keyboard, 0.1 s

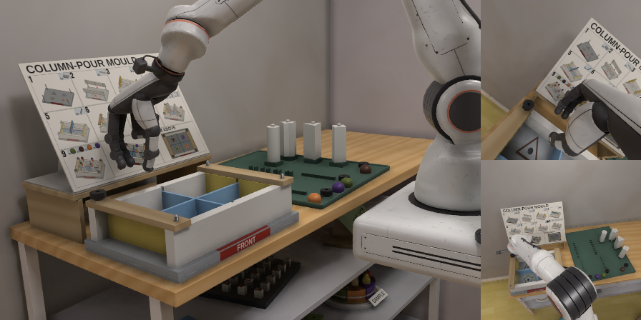R -227 256 1101, -2 100 0, -82 -1 57, 42, tips 21 35 177, 34 98 178, 9 98 178, -14 57 94, -30 56 84. Base. Camera 426, -1 23 97, 100 4 0

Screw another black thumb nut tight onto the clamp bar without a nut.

> d19 w17 e2 x1
